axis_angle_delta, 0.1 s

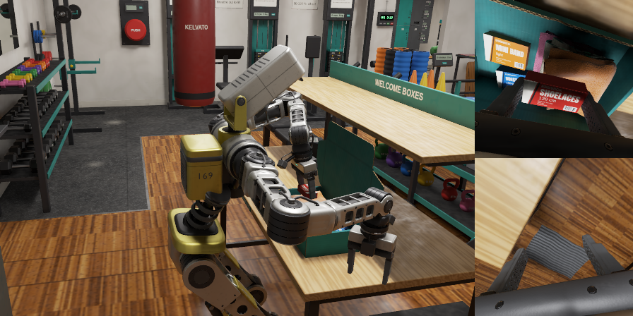R 305 -424 81, 0 0 -100, 70 -71 0, 80. L 303 0 141, 21 1 -98, -5 100 0, 79. Base. Camera -286 -1321 750, 23 91 -33, 97 -24 2

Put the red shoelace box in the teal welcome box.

right position: 0.0 0.0 0.0; rotation: 0.95 0.32 -0.01 0.1
left position: -0.9 -4.2 -0.2; rotation: 0.00 0.00 -1.00 2.0; gripper: 7.7
base: 0.0 0.0 0.0
